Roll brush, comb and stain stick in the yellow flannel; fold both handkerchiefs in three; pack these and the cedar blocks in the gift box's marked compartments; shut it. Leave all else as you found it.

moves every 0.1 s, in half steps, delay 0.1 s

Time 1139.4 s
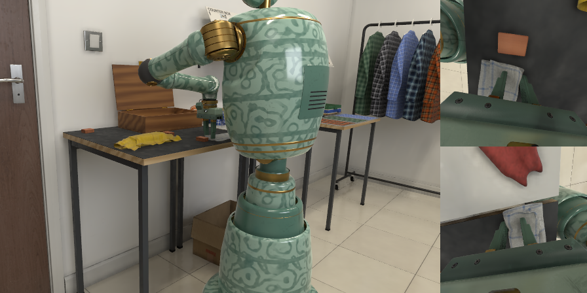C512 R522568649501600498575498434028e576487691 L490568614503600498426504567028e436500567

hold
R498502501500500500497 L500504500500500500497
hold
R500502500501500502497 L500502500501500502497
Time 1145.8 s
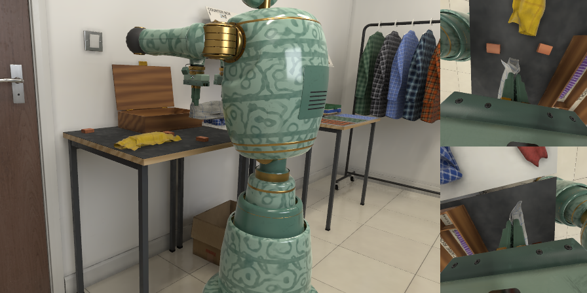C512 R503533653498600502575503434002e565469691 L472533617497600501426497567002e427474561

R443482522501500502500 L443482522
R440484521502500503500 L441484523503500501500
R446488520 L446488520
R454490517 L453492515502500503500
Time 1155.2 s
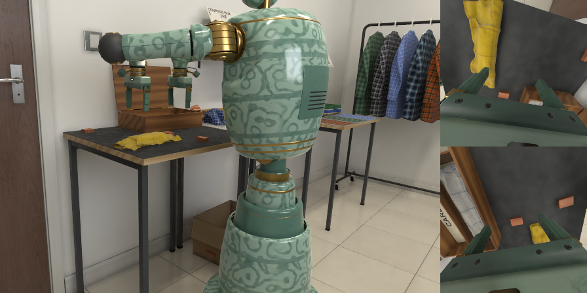C512 R454537630498600502574503433100e518473666 L417537591498600503425496567100e418483519

R496508429 L496510427498500497500
R496508429497500499500 L495508428
R497510431 L495510428496500498500
R497514431499500498500 L496514429
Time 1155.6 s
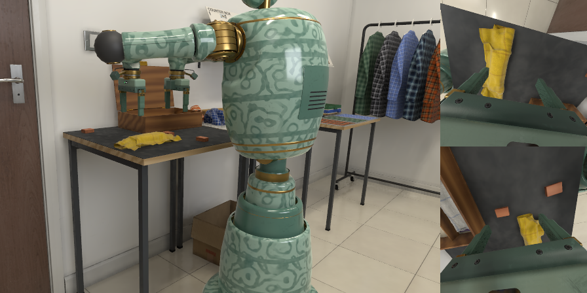C512 R453540615499600501574501433100e512476658 L416540574499600502425498567100e421483503

R496518434 L497518431
R497522443 L495522439
R497524454 L496524453
R499522468 L497522469
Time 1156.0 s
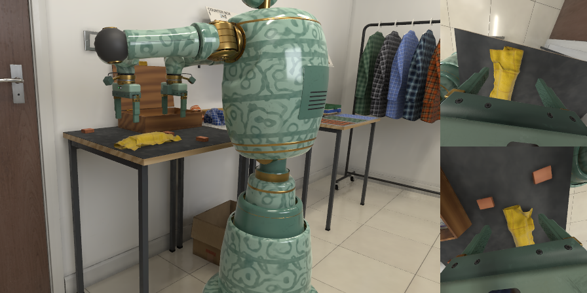C512 R452544601500600501574501433100e507479649 L415544560500600501425499567100e426483490

R499516479 L498516478
R501508490 L500508488
hold
hold
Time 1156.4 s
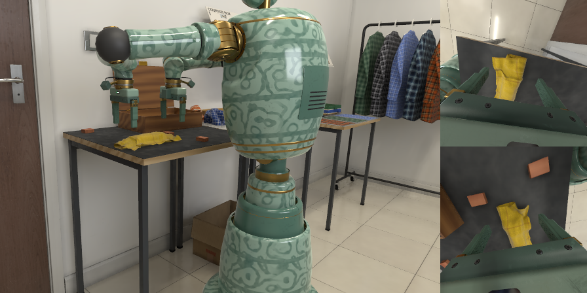C512 R452547597500600501574501433100e505481645 L415547556500600501425500567100e428483486

R500498500
R500500500500500500479 L500500500500500500476
R498506501 L501506502
R495512503 L501514502
R492520505 L501522502
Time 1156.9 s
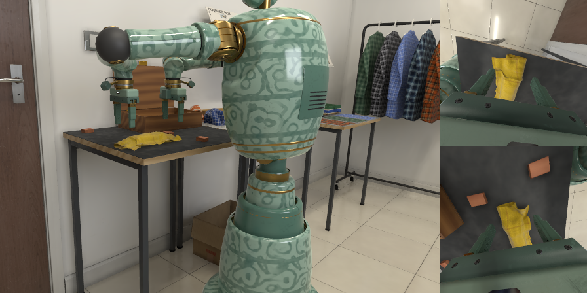C512 R451548597500600501574501433079e505482645 L415548557500600500425500567076e428483486

R489526505 L502528503
R487530506 L503530505
R490530506 L502528503
R493530504 L501530502
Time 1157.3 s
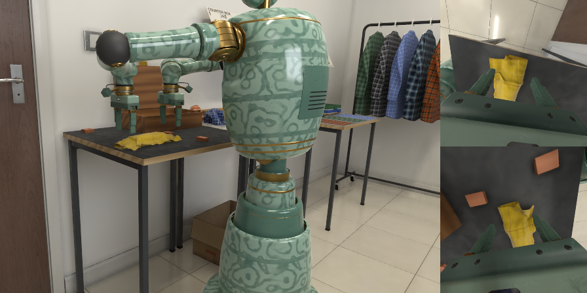C512 R449553598500600501574501433079e504485643 L415554557500600500425500567076e427485487

R497532502 L502530499
R500534500 L502530499
R500532500 L500528500
R500528500 L502526499
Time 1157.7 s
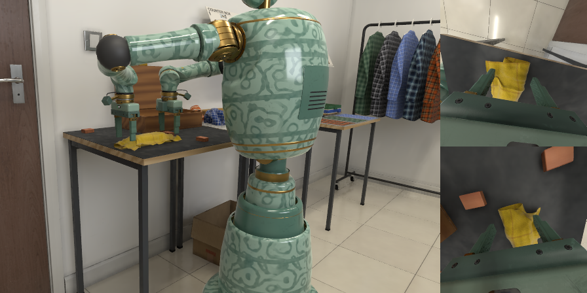C512 R448561599500600501574501433079e505490641 L415561557500600500425500567076e427488488

R500522500 L503522501
R502518499 L502516499
R501512502 L500510500
hold
